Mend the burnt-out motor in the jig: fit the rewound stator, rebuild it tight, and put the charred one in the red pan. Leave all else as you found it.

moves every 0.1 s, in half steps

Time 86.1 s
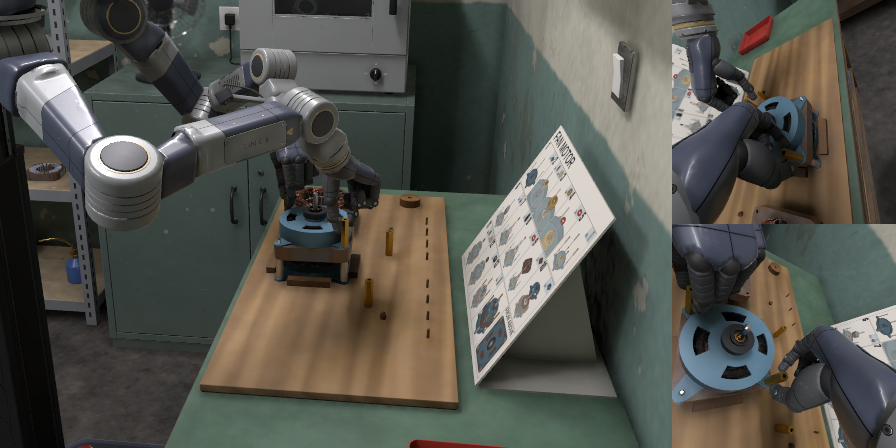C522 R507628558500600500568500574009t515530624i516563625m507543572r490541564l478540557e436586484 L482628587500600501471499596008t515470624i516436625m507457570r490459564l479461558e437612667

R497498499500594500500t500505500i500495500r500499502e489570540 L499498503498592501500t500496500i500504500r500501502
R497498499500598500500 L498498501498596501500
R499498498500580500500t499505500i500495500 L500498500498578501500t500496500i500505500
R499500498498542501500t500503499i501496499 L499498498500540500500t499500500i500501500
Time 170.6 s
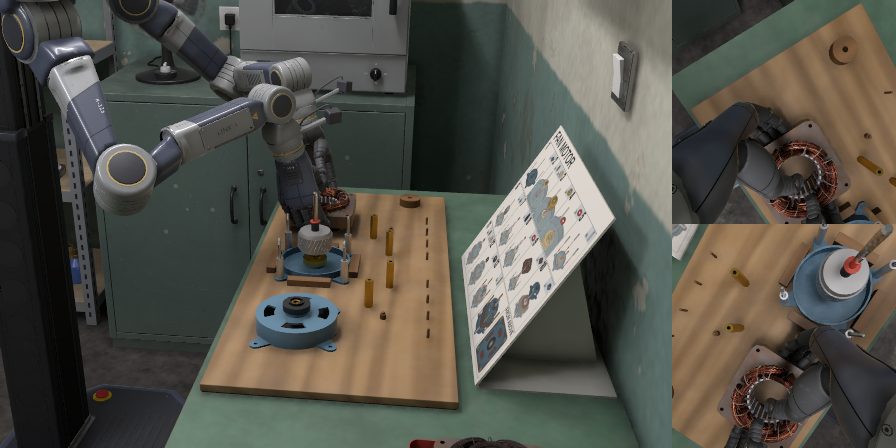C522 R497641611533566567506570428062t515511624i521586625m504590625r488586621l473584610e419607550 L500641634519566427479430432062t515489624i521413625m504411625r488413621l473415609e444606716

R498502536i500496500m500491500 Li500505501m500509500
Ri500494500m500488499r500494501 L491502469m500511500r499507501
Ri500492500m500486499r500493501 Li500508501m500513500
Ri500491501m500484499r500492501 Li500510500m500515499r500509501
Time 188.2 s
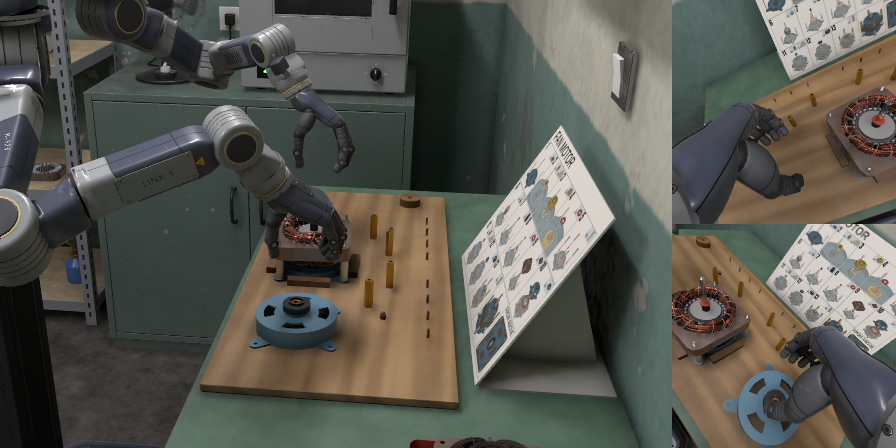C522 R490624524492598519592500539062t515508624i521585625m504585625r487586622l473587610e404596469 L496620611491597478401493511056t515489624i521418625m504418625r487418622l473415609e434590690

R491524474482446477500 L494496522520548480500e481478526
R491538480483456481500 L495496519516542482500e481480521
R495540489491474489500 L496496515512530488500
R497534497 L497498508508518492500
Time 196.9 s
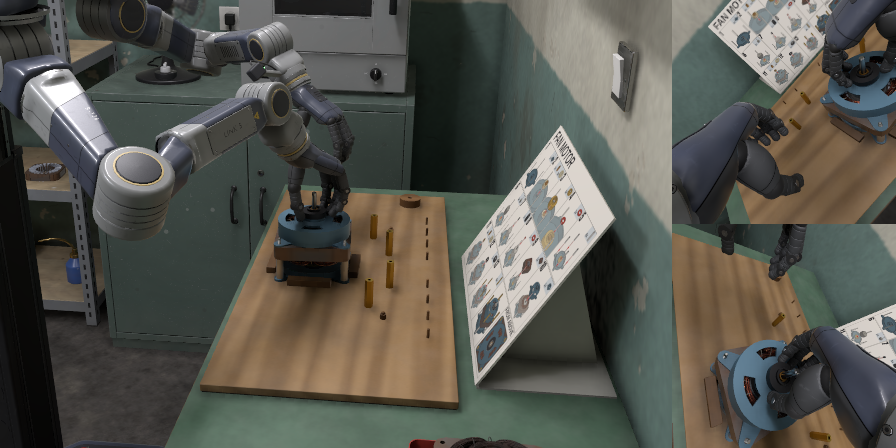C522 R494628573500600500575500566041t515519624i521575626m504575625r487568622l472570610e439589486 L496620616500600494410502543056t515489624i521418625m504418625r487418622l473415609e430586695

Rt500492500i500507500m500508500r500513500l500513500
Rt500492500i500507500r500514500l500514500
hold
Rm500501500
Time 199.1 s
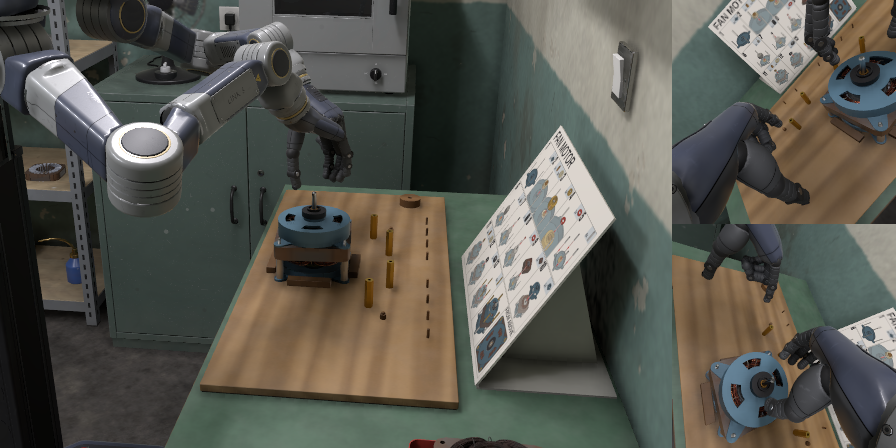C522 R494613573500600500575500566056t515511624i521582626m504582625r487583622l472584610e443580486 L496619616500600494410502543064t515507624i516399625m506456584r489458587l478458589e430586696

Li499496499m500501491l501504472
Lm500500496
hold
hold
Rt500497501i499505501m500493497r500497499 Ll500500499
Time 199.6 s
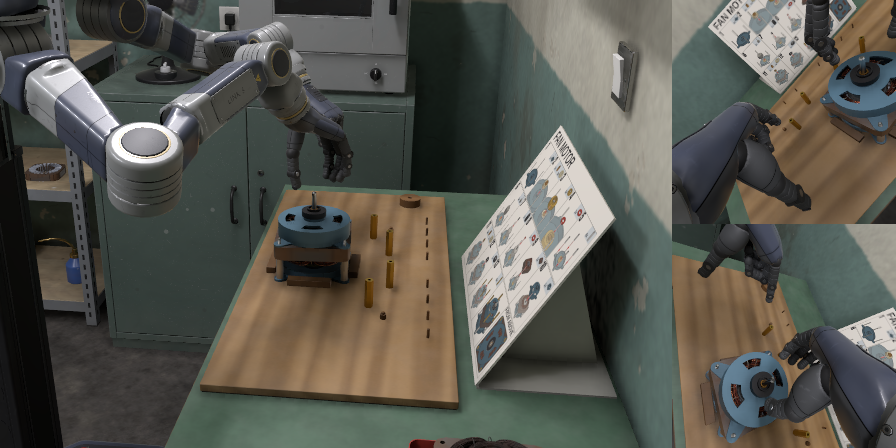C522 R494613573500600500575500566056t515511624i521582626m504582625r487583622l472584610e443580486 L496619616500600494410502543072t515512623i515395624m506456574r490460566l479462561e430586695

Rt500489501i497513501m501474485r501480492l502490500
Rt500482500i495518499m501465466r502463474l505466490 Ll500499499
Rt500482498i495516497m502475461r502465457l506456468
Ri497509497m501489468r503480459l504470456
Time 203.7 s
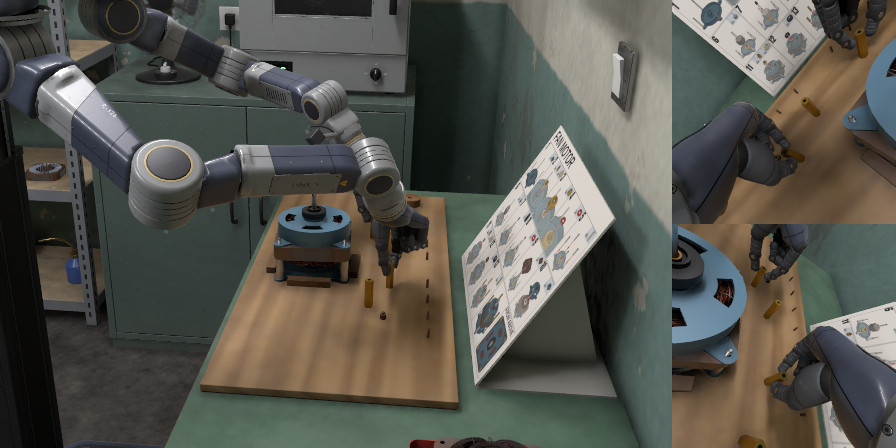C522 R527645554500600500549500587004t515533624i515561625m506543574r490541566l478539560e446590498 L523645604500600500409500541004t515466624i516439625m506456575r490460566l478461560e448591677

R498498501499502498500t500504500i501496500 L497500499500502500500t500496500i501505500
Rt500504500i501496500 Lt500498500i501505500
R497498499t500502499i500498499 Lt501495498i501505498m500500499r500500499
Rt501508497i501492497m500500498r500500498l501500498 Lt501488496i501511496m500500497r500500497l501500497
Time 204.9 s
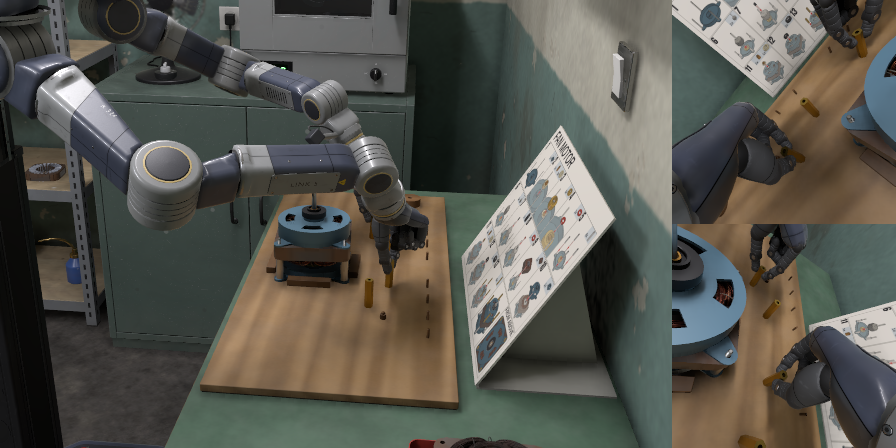C522 R527645554500600500550500587000t515536624i517558625m506544567r490540559l479539554e446590497 L522645604500600500409500542000t515464624i518442626m506456567r490460558l479461553e449591677

hold
R496492502m500500497l500501498 L497492499m500500497
R496480502 L497480499i501517493m500499498r500499499l500499499
R497458499m500501498r499501499l500501499 L497460499
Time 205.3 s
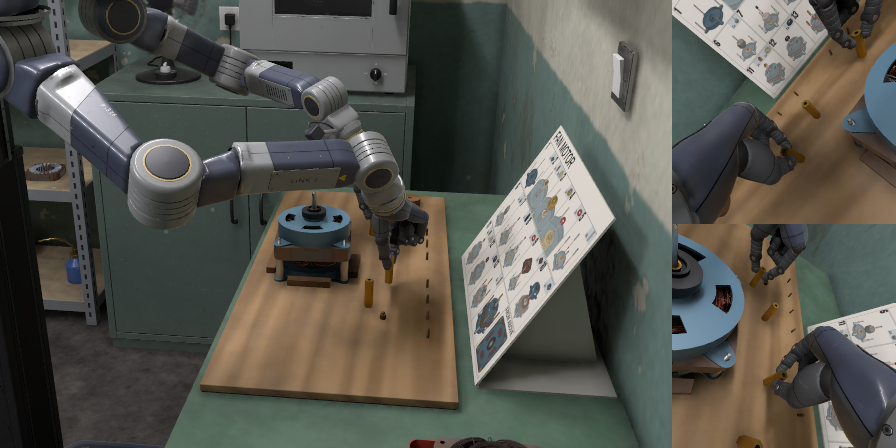C522 R527642554500600500549500587000t515536624i517558625m506544564r490541557l479540552e446589497 L522642604500600500409500542000t515464624i516442625m506455563r490459557l478459552e449591677

R497434499e511468491 L497438499e516468506
R494416501501494502500e515458489 L493418499t503484495r499499499e517458510
R489404500501486502500t503516494r500501499l500501499e517454493 L484406498e517456510
R480418504500470500500e518462501 L462420493e507466512
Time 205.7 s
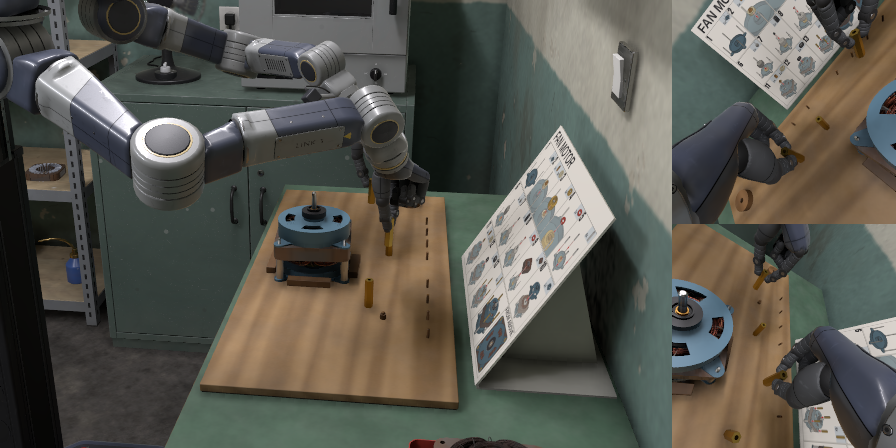C522 R525623554500600500542500591000t515537624i517558625m506545563r490542556l478541551e448581494 L520624604501600500409501542000t516464624i516442625m506455563r490458556l478458551e451583680

R468454507500450500500e517474514 L430450484
R461484510500438500500 L406478480501496502500
R458496509500432500500 L400494476501492502500
R458502509500432500500 L403502468501480502500
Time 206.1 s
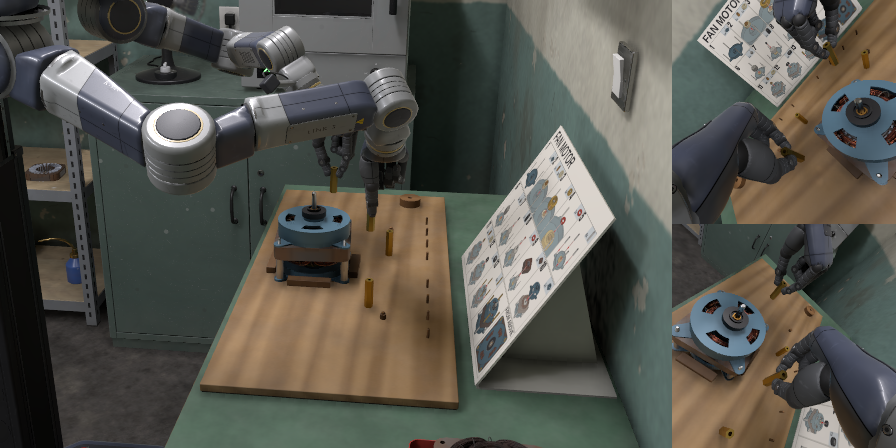C522 R517620556501600500496500600000t516537624i517558625m506545563r490543556l478542551e452578498 L500619599500600500407500537000t516464624i516442625m506455563r490458556l478458551e449582682

R458502509500432500500 L408506459501460502500
R460502509498434501500 L420504452500448500500e545518428
R462502508498438501500t504515494i501485494 L436502453500444500500e552516410
R468502507501450502500 L453502462502452499500e542516412
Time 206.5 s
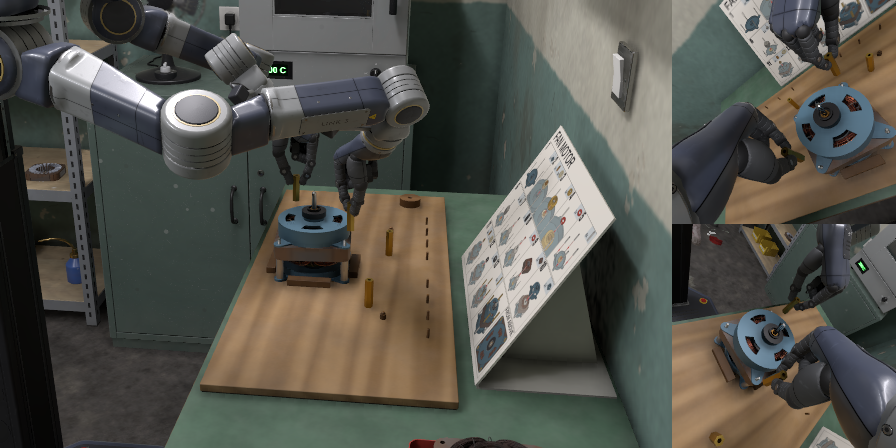C522 R510620558501600500454500589000t516537624i517558625m506545563r490543556l478542551e456575506 L486620591500600499400500505000t516464624i516442625m506455563r490458556l478458551e457587669

R478500505501466502500 L468502472502466499500e527512432
R486498502500480500500 L480502485501480502500
Rt500515495 L491500493501492502500
hold
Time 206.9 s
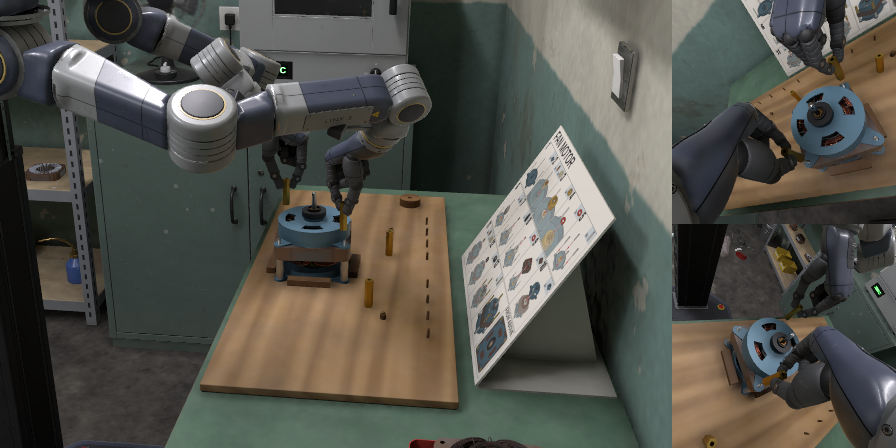C522 R507620558500600501439500579000t518536624i516558625m506545563r490543556l478542551e457574509 L482620587500600500401500487000t516464624i516442625m506455563r490458556l478458551e460589659

R498500501 L498500501
L498500501
hold
hold
R498506501 L496506500
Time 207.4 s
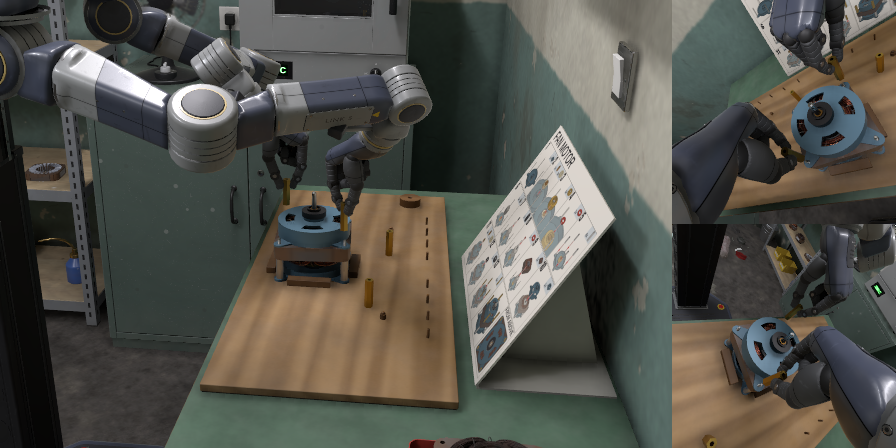C522 R507621559500600501439500579000t517536624i516558625m506545563r490543556l478542551e457574509 L482621587500600500401500487000t516464624i516442625m506455563r490458556l478458551e460589659

R498514501 L496514502
R498516501 L496516502
R498514501 L496514502t501484494r500499500
R497512499 L498512501
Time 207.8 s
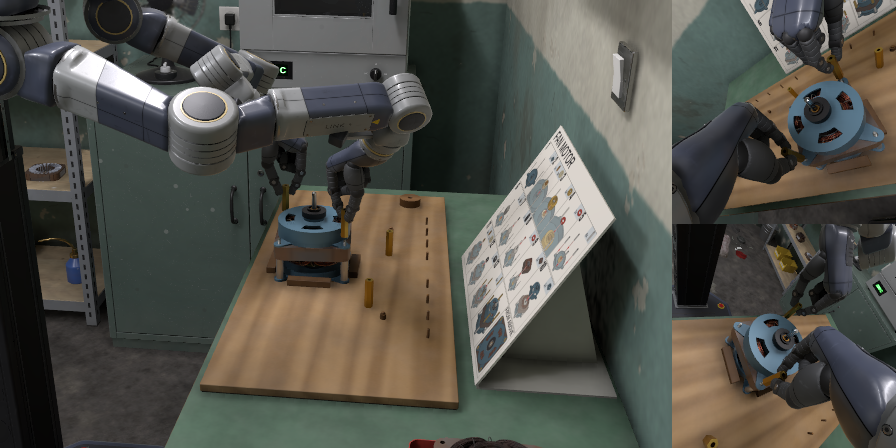C522 R508624559500600501439500580000t517536624i516558625m506545563r490543556l478542551e457575510 L481624587500600500401500488000t516464624i516442625m506455563r490458556l478458551e459591660

R497510499 L498510501
R497508499 L498508501
R496506502 L498508501
R496504502
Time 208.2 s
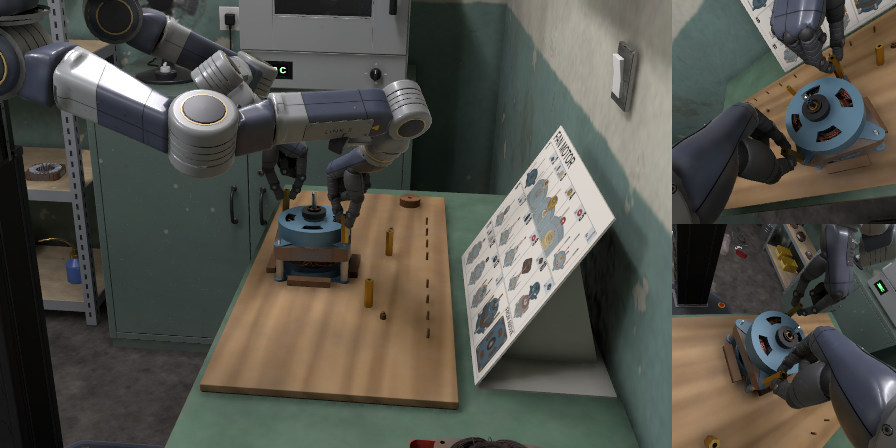C522 R508626559500600500439500580000t517536624i516558625m506545563r490543556l478542551e457576510 L481626587500600500401500488000t516464624i516442625m506455563r490457556l478458551e458592660

Rt500515495 L497500499
hold
hold
hold
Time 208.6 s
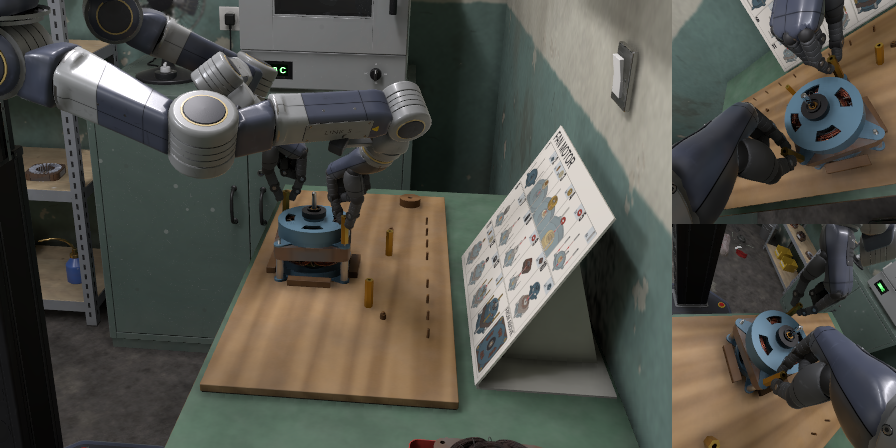C522 R508627559500600500439500580000t517536624i516558625m506545563r490543556l478542551e457576511 L481626587500600500401500488000t516464624i516442625m506455563r490457556l478458551e458592660

R497498497 L497500499
R497500497 L496502500
R497502497 L496504500
R497502497500506500500 L496502500499506498500
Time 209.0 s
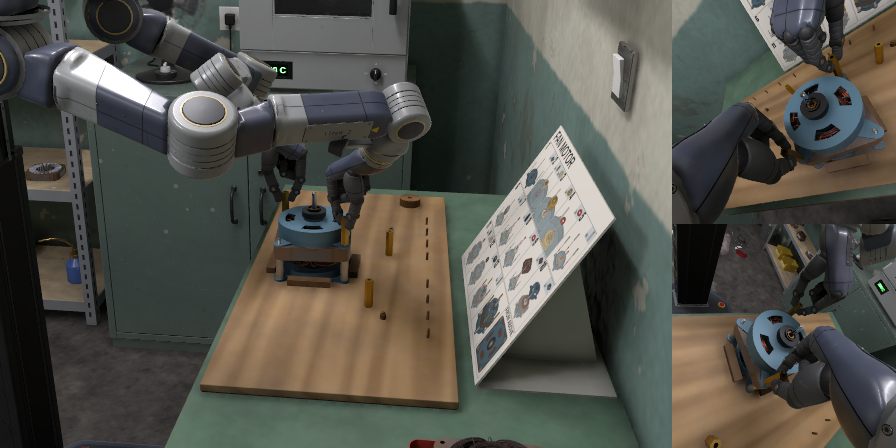C522 R508627558500600501439500580000t516536624i516558625m506545563r490543556l478542551e457577510 L481627587500600500401500488000t516464624i516443625m506455563r490457556l478458551e458592660

R497500497498538501500e482514458 L497502499500538500500e490482543
R497500497497574499500 L497502499501572502500
R497500497499590498500 L497502499500588500500e465462591
R497500497502592499500 L497502499500594500500
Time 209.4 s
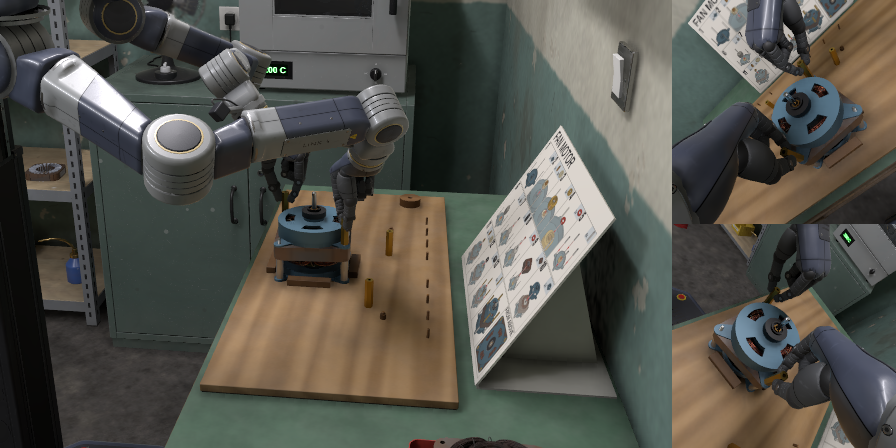C522 R507627558500600499481501598000t515536624i516558625m506545563r490543556l478542551e449583497 L481627587500600500405500532000t515464624i516443625m506455563r490457556l478458551e454586674

R498500496502592499500e443536440 L498502501500594500500
R498500496502590499500 L498502501500592500500e482438554
R497500497502584499500 L498502501498584501500e496432532
R497500497500578500500 L498502501498576501500
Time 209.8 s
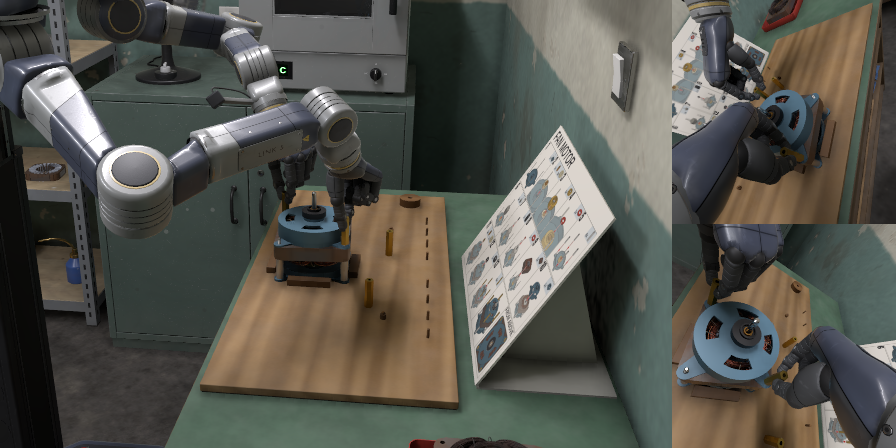C522 R507627558500600500546500589000t515537624i516558625m506545563r490543556l478542551e438589486 L481627587500600501447499585000t515464624i516443625m506455563r490457556l478458551e450573685

R497500497500576500500 L500502500500574500500
R497500497499576498500 L500502500500576500500
R497500497499578498500e501508508 L500500500498578501500
R497500499500584500500 L499500498498584501500
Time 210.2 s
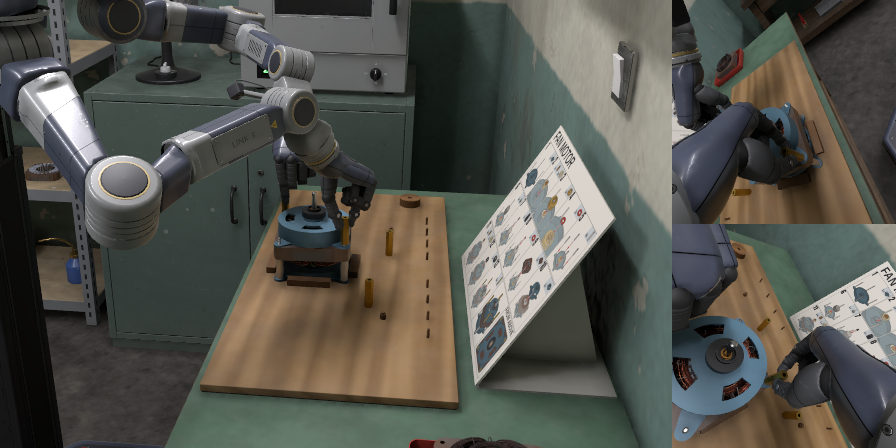C522 R507627558500600500587500549000t515537624i516559625m506545563r490543556l478542551e436591485 L481627587501600500501500600000t516464624i516443625m506455563r490457556l478458551e453572683

R497500499500582500500 L499500498500582500500
R497498499499550498500 L497500499500550500500
hold
L497500499500504500500
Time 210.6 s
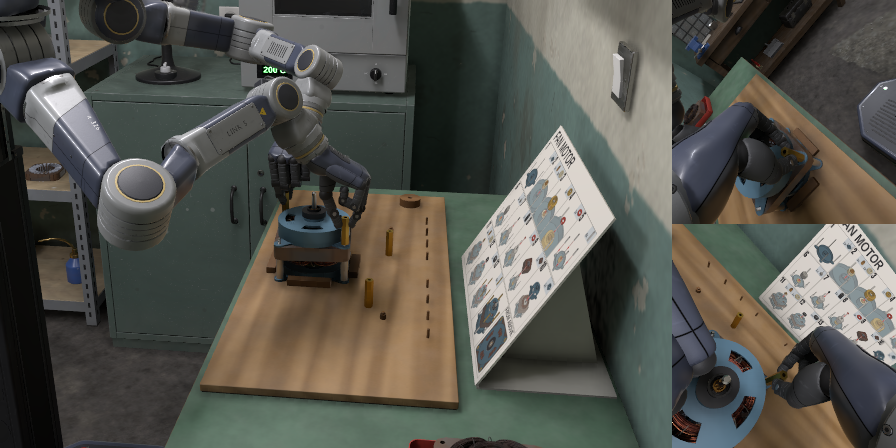C522 R507627558501600500599499513000t515537624i516558625m506545563r490543556l478542551e438594490 L481627587500600500538500593000t517464624i516443625m506455563r490457556l478458551e457574677

hold
Lt499484494
Rt501510496i502489496 Lt499488496i502511496
Rt500503499i500497499 L497498499500498500500t500497499i501503499
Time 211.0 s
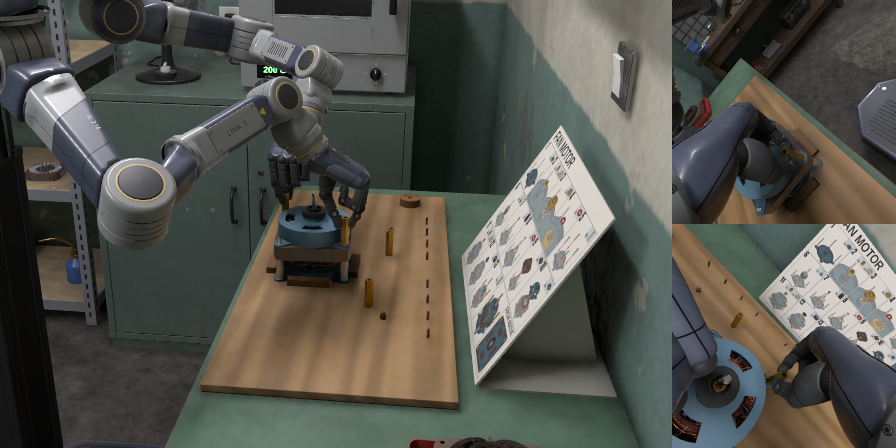C522 R507627558501600500599499513000t515537624i516558625m506545563r490543556l478542551e438594490 L481627587500600500539500592000t516464624i516443625m506455563r490457556l478458551e457575677

R498498496501498502500t500499500i500501500 L496498500500496500500t501501500i500499500
Rt500498500i500502500 Lt501502500i500498500
R497498499500488500500t500497500i500503500 L497498499500488500500t500503500i499497500e498492505
R498498501500454500500 L497498499500454500500t500503500i499496500
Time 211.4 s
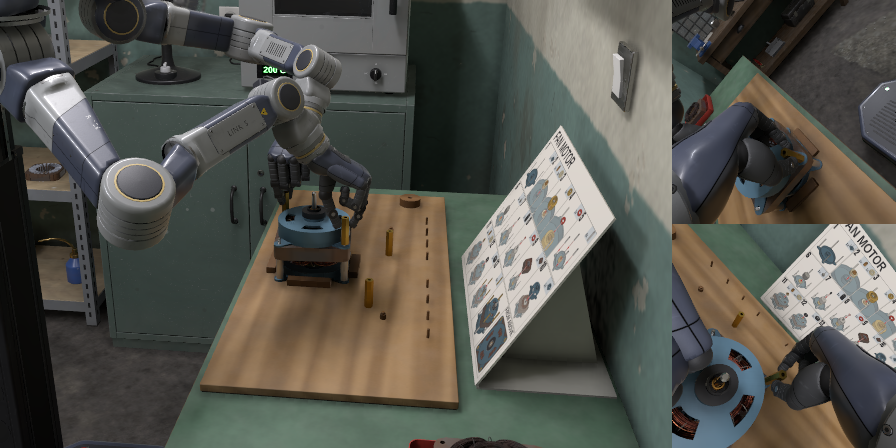C522 R507627558500600500598500517004t515534624i516561625m506545563r490543556l478542551e438593489 L481627587500600500534500594005t516467624i516440625m506455563r490457556l478458551e456574678

R498498501500422500500t500497500m500500501r500500501l500500501e488478466 L498500501502422499500i499497500
R497498499500416500500t500497500m500499505r500500503l500499504 L496500502500416500500t500502500m500500503r500501504l500501503
R497498499500420500500m500499504r500497505l501497504e505468482 L496498500500422500500t499501500i500499500m500501506e482484525
R500498500502422499500m500497505r500498506l501498505 L495498498500424500500m500501504r500503504l501503504e482528510
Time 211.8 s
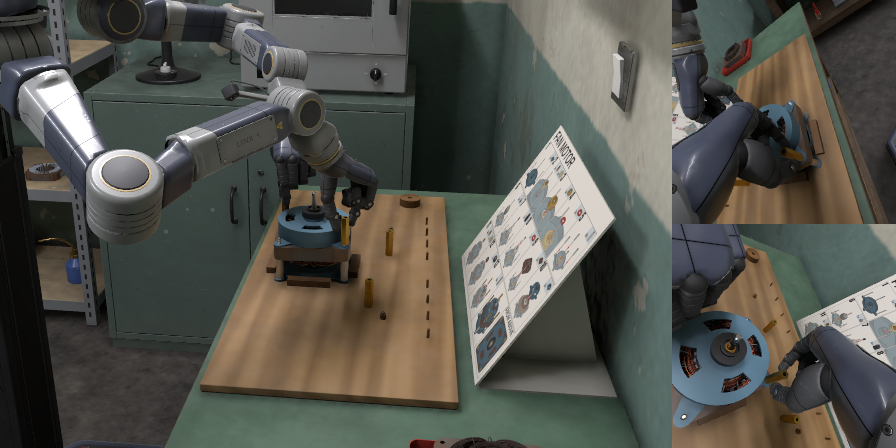C522 R507627558500600499572501570008t515531624i516563625m506544566r490541559l478540554e437588483 L481627587500600501476499597009t516470624i515437625m506455566r490458559l478459554e451570685

R502498499502420499500i499500500m500498504 L497500497500420500500m500501506r500503504l501501504e476586491
R498498501503416501500r500500503 L499498498499414498500m500501505r500502503l501501504e472624466
R498498501500408500500m500500502r500500502l500500502 L502498499499406498500m500500505r500500502l500499503e477630438
R498498501500398500500m500500502r500500502 L500500500500396500500r500500502l500500502
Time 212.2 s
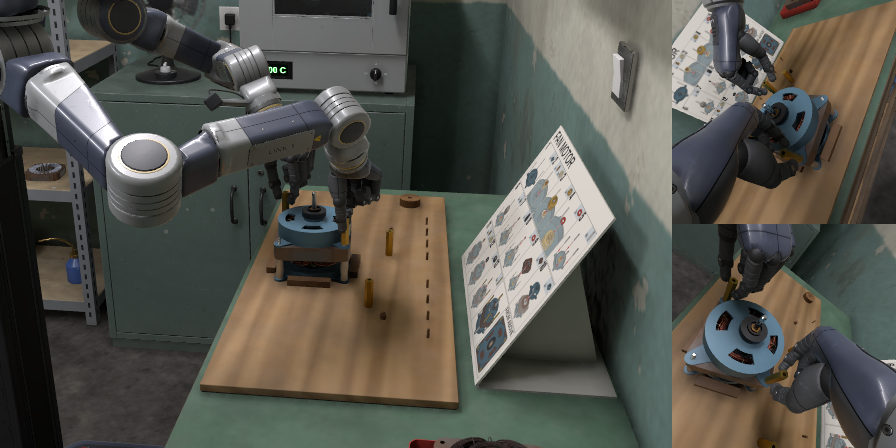C522 R507627558500600499515501599007t515530624i515564625m506541570r490540564l478539558e444584489 L481627586500600500422500563008t515470624i515436625m506457573r490461564l479461558e446593679

R498498501500392500500t500504500i501496500m500502504r500500503l501500502 L498500501502392499500t499495500i500505500r500499503
R499500503500394500500r500500502 L498500501502392499500m500500501r500499502
R497498503500418500500i501495500 L496500502502416499500t500495500i501505500
R496498500500458500500t500503500i499500500 L496500502503456501500t501496499i501504499
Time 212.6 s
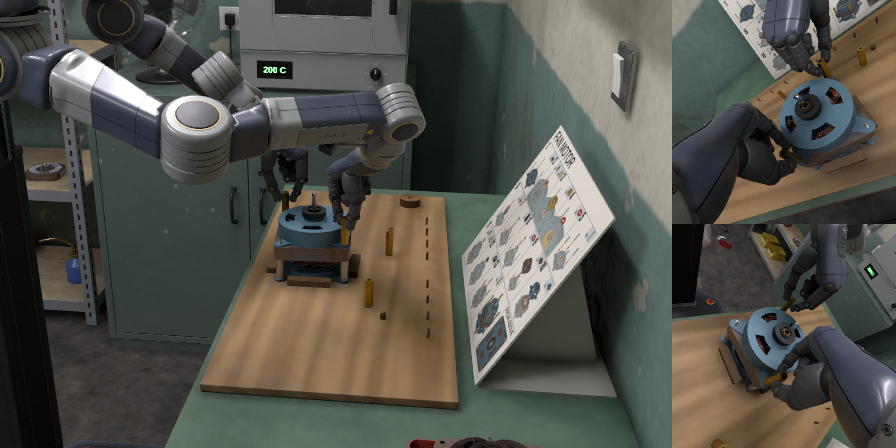C522 R508627558500600500444500583003t515534624i516560625m507543574r490540566l479539559e456576507 L481627586501600499400501494003t515466625i516441626m506457574r490460566l479461559e451603659

Rt500503499i500495498r500500499 Lt501490497i501509497m500500497r500499498l500500498
Rt501510497i502489496m500500497r500500497l500500498 Lt502484494i502515494r500500497l501500497
R497500499497526499500t502515495i503484494l500500497e490504476 L496500502502526499500m500500497r500500497e496488530
R497500499497568499500m500500497r500500497 L498500501502570499500t501484495i503516494m500500497r500500497l501499497
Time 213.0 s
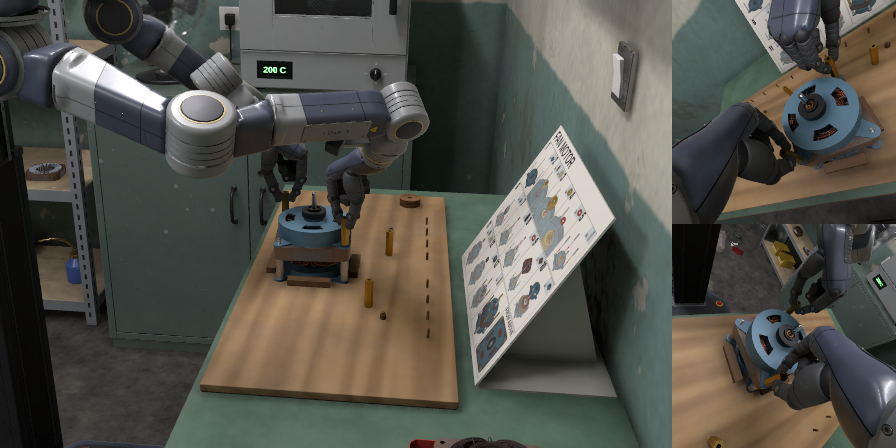C522 R508627558500600499446501584000t515536624i516558625m507543572r490540564l479539558e456576507 L481627587500600500400500495000t515464624i516442625m506456571r490460563l479461557e451602659

R497500497500598500500t502514495m500500497r500500497l501501497e442542407 L497500499500598500500m500500497r500500497e467470599
R498498496502610499500m500500497r500500497 L496500500500608500500t501484494m500500497r500500497l500500498
R499498498502608499500m500500497r500500497l501501498e438532427 L496500502500608500500m500500497r500500497l500500498
R499498498502600499500m500500497r500500497l500500498 L498500501501600502500
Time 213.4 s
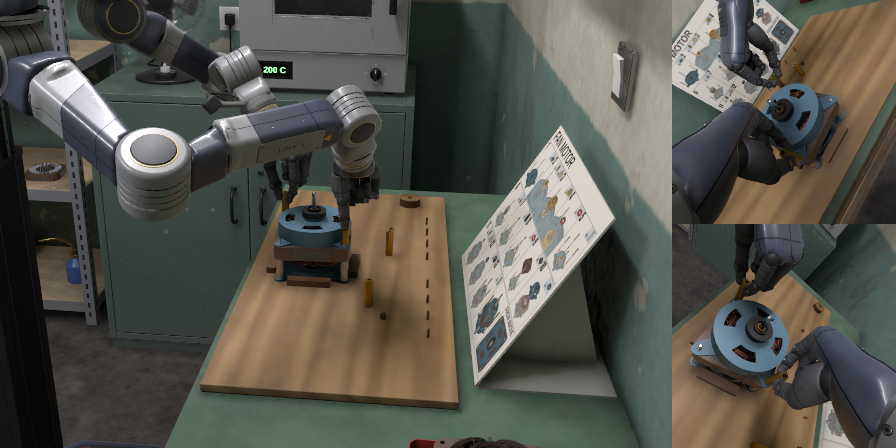C522 R507627558499600499520501598000t514537623i517558625m507544568r490540560l479540554e443584488 L481627587500600501425500567000t515464624i517442625m506456568r490460560l479460554e445594679

R497500497501594497500e458528468 L498500501499594503500m500500497r500499497l500499498
R497500499501592497500t503513495m500500497r500501498l500500498e462556499 L500500500498592501500
R497498499501592497500e471574528 L500500500497592499500m500500497
R497498497500596500500 L500498500498594501500m500499498r500499499l500499499
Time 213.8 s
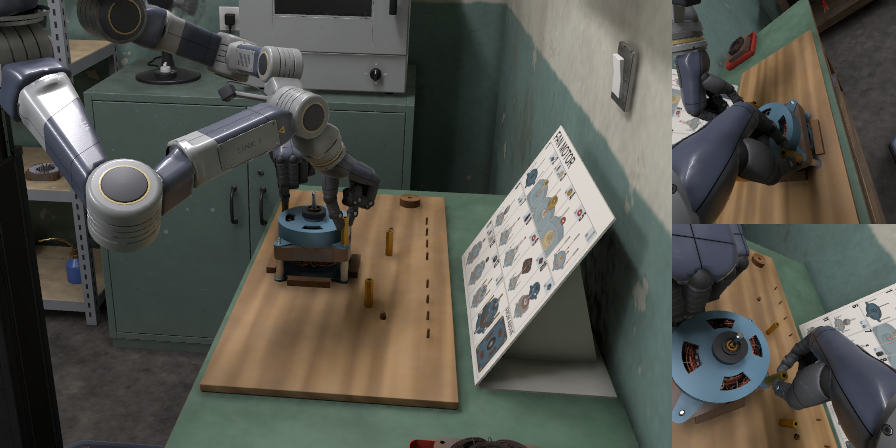C522 R507627558500600500579500562000t515537623i517558625m507544565r490541558l479540552e435595487 L481627587501600501486499599000t515464624i517443625m507456564r490459557l478459552e448585682

R497498497500598500500m500501498r499501499l500501499 L500500500498598501500
R499498498499578498500t502506498i501492497m500501499r500500499 L499498498498578501500t501492497i501508497
Rt499500500i500499500m500500501r500499500l500500501 L499498498498536501500t499500500i500501500m500501501r500501500l500501501
Rt499499500i500502500r500500501l500499501 Lt500501500i500499500
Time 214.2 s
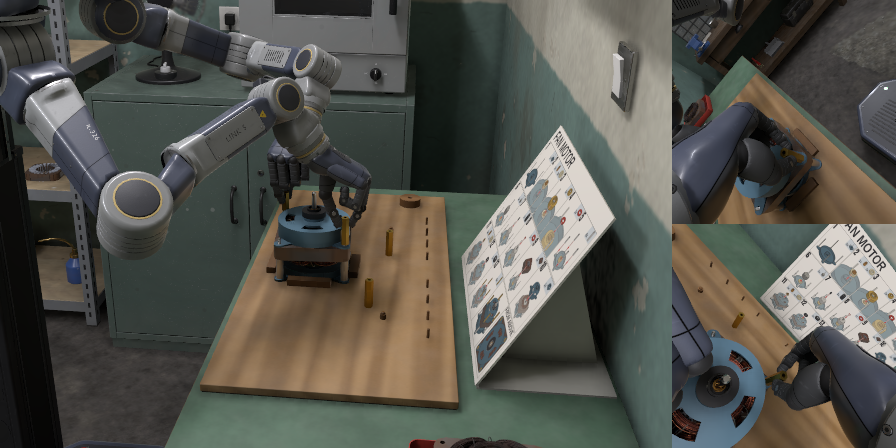C522 R507627558500600500599500514001t515535623i517559625m507544564r490541557l478541552e436599493 L481627587500600500537500593001t516465624i517442625m507455563r490459557l478459551e454584675

Rt500498500i500503500 L499500498500498500500t500502500i500497500
R497500499500476500500t500499500 L499500498500476500500t500503500i500497500
R497500499500436500500t500499500 L497500499500436500500t499503500
R497500499500410500500t500499500m500499501r500499501l501500501 L496500500500410500500i499498500m500500501r500500501
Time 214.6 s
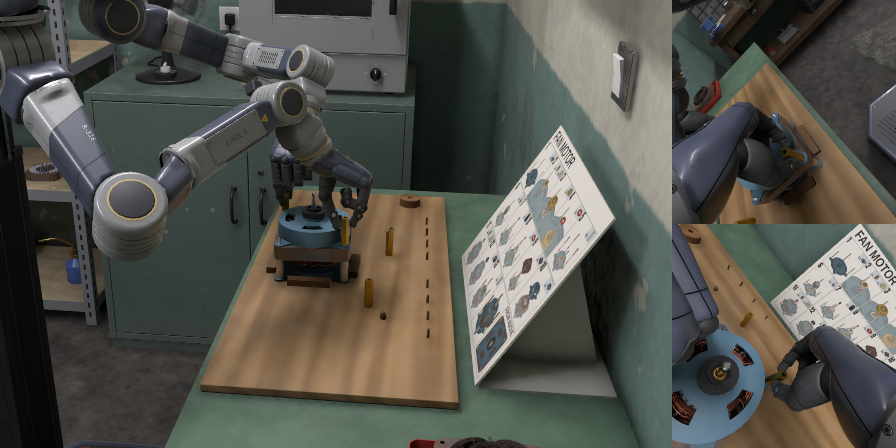C522 R507627558500600499593501536004t515534623i517562625m507544565r490541558l478540552e435598490 L481627587500600500515500599006t515468624i517439625m507456564r490459557l478460552e451585679

R498498501500404500500t500497500i499501500m500501503r500500503l500500503 L493498499500406500500i499498500m500499504r500500504l500500502e452546521
R498496501502404499500m500501503r500500502 L496498500500406500500t500501500m500500504r500501504l501501505e455570496
R500496500502404499500m500500502r500500502l500500502 L500498500500404500500r500500506
R500498500502404499500m500499501 L500498500500402500500m500502504l500500503
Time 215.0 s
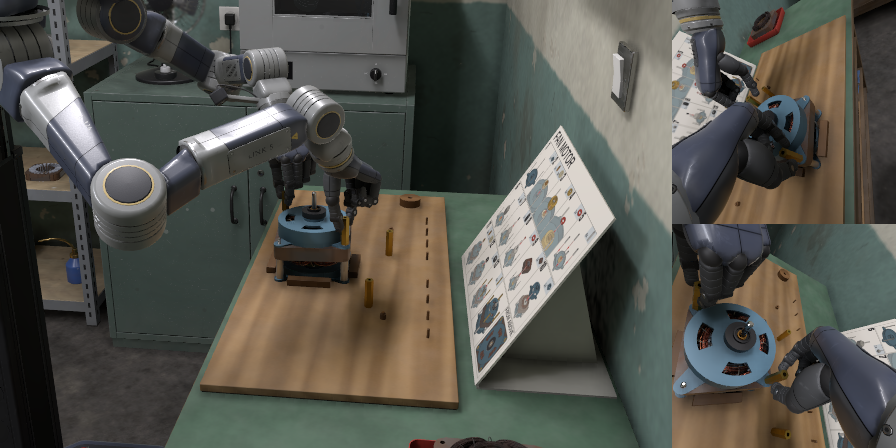C522 R507627558500600499546501589007t515531623i516563625m507544568r490541560l478540555e438592488 L481627587500600500446500584008t515470624i516436626m507456568r491460562l479461556e442596680

R500498500501398502500m500499503r500500502 L499500498502400499500m500501504r499499503l500500502
R498498501501394502500t500500501m499500506r500500505l501499504 L499500498502394499500t500498500i500503500m499500505r499500503l500501503
R499498503502392499500t500502501i500497501 L498498501502392499500t500496500i500505500r500500502
R498498501502396499500t500503501 L496500502502396499500i500506500m500499502
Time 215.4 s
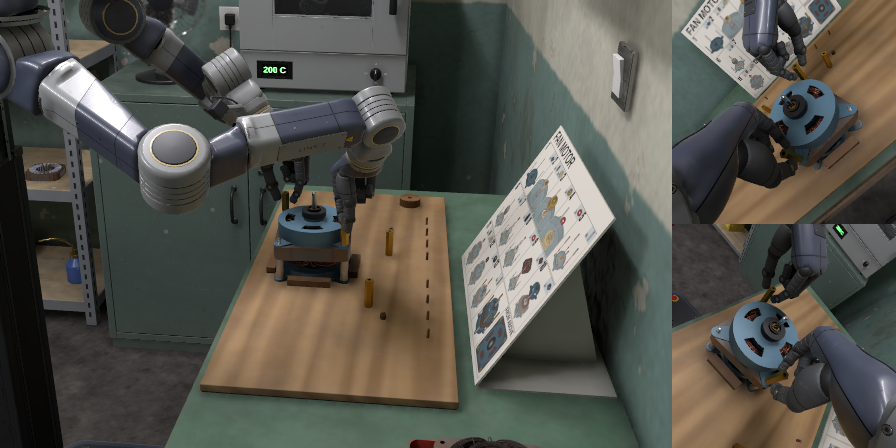C522 R507627558500600500469500595007t515531624i516563625m506544573r490540565l479539559e451583501 L481627587500600499402500521005t515468624i516439626m506457573r490460566l478461560e446605665

R496496502500432500500t500505500i500495500 L496500500502430499500t500496500
R496496502500474500500t500504499i500495498 L496500500502472499500i501504498
Rt501510497i502490497m500500498r500500498l500500498e505488507 Lt501491497i502510496m500500497r500500497l501499498
Rt502516494i503485494m500500497r500500497 Lt502485495i503515494
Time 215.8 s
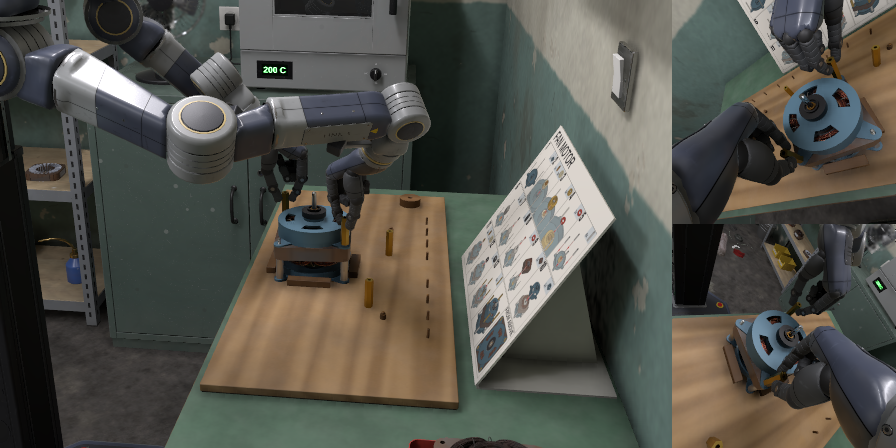C522 R507627558500600500441499581001t515535624i516558625m506544573r490541565l479539559e456578510 L481627587501600499401500489001t515465624i516442625m506456573r490460565l479461559e448607656

Rt502517494i503484494m500500497l501500497 Lt501485494i502515494m500500497r500500497l501499497
Rm500500497r500500497 Li502516494m500500497r500500497
Rm500500497r500500497l501501497 Lt501486495m500500497r500500497l500500498
Rm500500497r500500497 Li503516494m500500497r500500497l500500498
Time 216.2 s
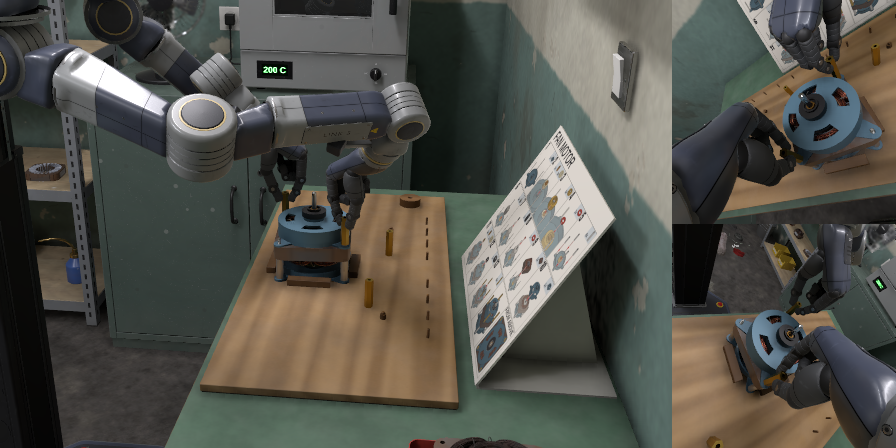C522 R507627558500600500441500581000t515536624i517558625m506544569r490541561l479539555e457577510 L481627587500600500401500489000t515464623i516443625m506456569r490460561l479460556e448607655

Rm500500497r500500497l500500498 L496500502m500500497r500500497l500500498
Rm500500497l500500498
Rm500500497r499501497l500500498 Lm500500497r500499497l500499498
hold
